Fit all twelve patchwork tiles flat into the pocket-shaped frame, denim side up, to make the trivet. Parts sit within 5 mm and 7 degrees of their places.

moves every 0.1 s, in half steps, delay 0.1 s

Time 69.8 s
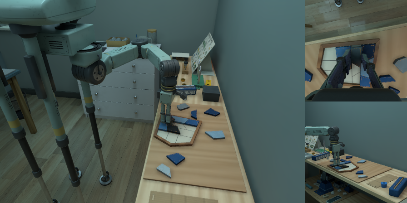C532 R520643443500600500533500594030e486585527

R500512500501500497500
R500512500
R500508500
R502504499
hold
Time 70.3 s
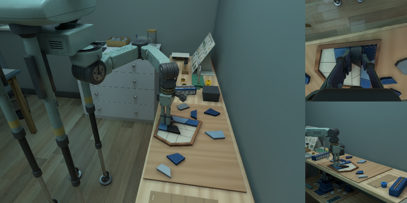C532 R520646443501600500533499594030e486586527

R500500500
hold
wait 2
R500500500500500500510
R500500500500500500505
hold
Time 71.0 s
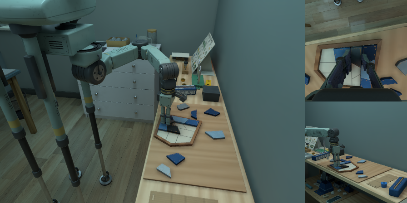C532 R520646443501600500533500594032e486587527

hold
R500498500
R500492500
R503486501500496500500
R509482504500490500500
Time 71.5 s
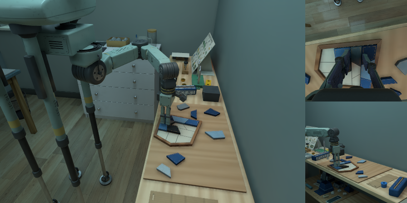C532 R520645443501600500533500594035e486586527

R522482511501474502508
R537482519498450501500
R551486525498430501500
R562492533500416500500e502496499
R569498536500410500500
